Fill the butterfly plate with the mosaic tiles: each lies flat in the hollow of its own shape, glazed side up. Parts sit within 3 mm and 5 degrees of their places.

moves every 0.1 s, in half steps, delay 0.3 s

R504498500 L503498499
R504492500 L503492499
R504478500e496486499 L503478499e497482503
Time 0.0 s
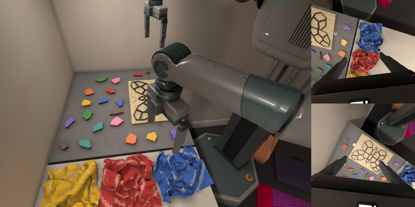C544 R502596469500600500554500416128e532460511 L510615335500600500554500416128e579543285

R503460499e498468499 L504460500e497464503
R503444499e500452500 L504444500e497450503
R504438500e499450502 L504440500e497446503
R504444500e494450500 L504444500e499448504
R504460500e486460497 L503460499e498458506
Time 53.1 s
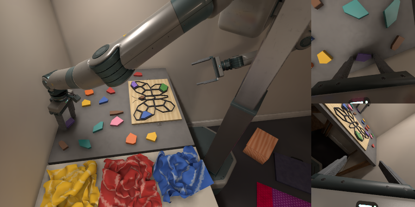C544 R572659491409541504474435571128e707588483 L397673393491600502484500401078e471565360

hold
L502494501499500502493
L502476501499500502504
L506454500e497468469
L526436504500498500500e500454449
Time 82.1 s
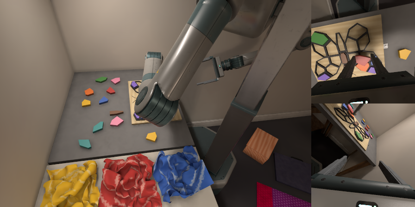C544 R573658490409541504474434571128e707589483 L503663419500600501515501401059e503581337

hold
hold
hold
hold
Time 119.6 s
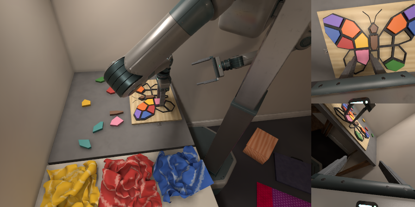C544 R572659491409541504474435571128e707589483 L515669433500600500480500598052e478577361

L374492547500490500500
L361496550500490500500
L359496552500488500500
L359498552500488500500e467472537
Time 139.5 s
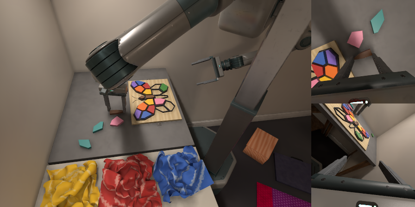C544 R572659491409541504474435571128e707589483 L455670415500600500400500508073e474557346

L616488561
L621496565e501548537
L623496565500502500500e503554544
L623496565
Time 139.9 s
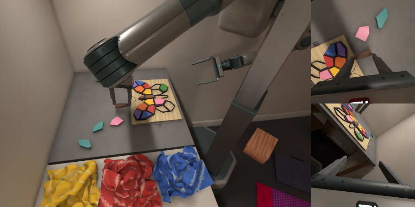C544 R572659490409541504474435571128e707589483 L464662420500600500400500508073e474555345

L623496565
L623498565
L623498565500502500500
L621498565
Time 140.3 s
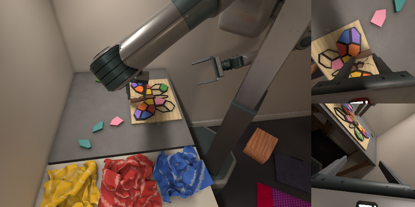C544 R572659491409541504474435571128e707589483 L483661430500600500400500510073e475564352

L609500558
L591502547
L568510534
L547516524501502498500
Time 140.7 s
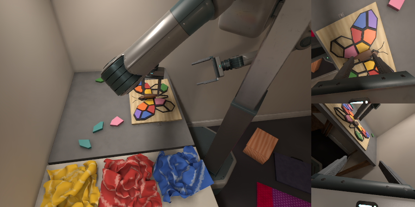C544 R572659491409541504474435571128e707589483 L503661440500600500401500510073e478576362

L527518514
L515516506
L507510503500500500500
hold
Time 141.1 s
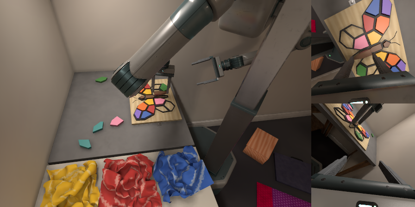C544 R572659491409541504474435571128e707589483 L515663447500600500401500511073e482585370

hold
hold
hold
hold
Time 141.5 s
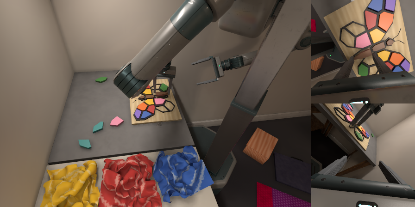C544 R572659491409541504474435571128e707589483 L517665448501600500401500511073e483587371

L501500498
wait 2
L501510498
L500520496
L500528496
L499526497
hold
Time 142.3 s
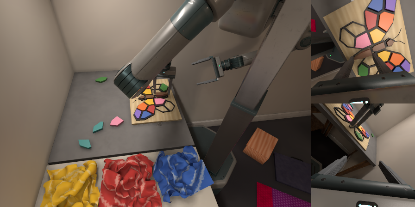C544 R572659491409541504474435571128e707589483 L517666448500600500401500511073e483587371

hold
hold
L501508498
L501508498
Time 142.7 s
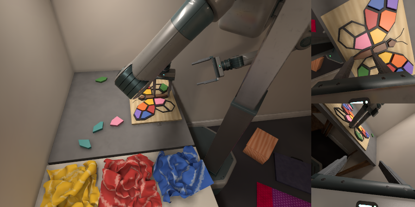C544 R573659491409541504474435571128e707589483 L517669448501600500401501511073e484587371

hold
L501508498499498502510
L501508498499498502505
hold
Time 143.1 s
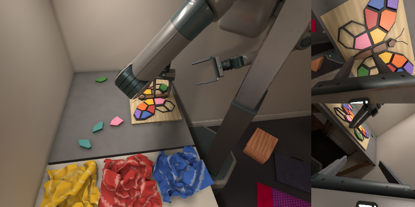C544 R573659491409541504474435571128e707589483 L517669448501600500401501511073e484588371

hold
hold
hold
L500482500
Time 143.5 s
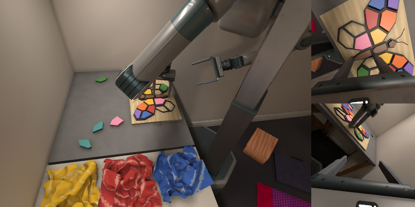C544 R573659491409541504474435571128e707589483 L517670447500600500401500511078e484588371

L497464497
L477458483500504500500
L452464463500510500475e466444459
L420480436500518500500e459418433
L391490414500522500500
L375496402500526500500
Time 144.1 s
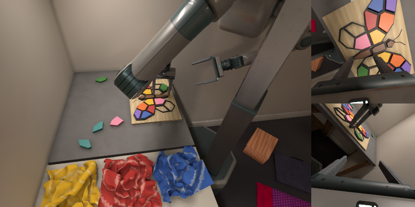C544 R572659491409541504474435571128e707589483 L516666447500600500401500511078e483586370

L366498396500526500500
L364498396500528500500
L364498396500528500500
L366496396502528501500
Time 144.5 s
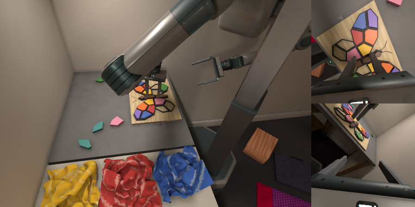C544 R572659491409541504474435571128e707589483 L501664435500600500402500522053e477572358

L366496396502526501500
L367496394501526503500
L365498394499528502500
L364498396499528502500
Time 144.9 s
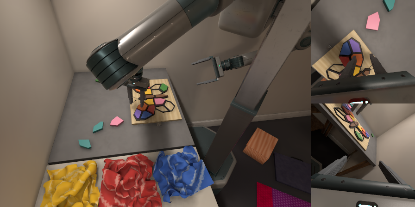C544 R572659491409541504474435571128e707589483 L479664418501600500407501537053e475555345

L367500399499528502500
L383508409499524502500
L401516422499520502500
L427522445499516502500
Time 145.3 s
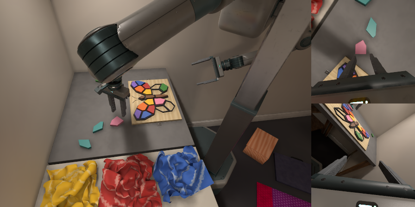C544 R572659490409541504474435571128e707589483 L457664401501600500414501550053e475544337

L452524463
L474520479499506502500
L489512489
hold
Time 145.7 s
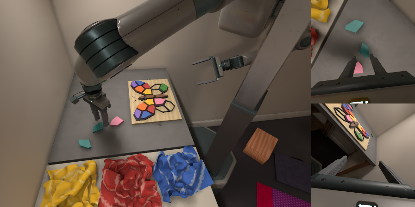C544 R572659490409541504474435571128e707589483 L439666388501600500420501560053e475542336

hold
hold
hold
hold
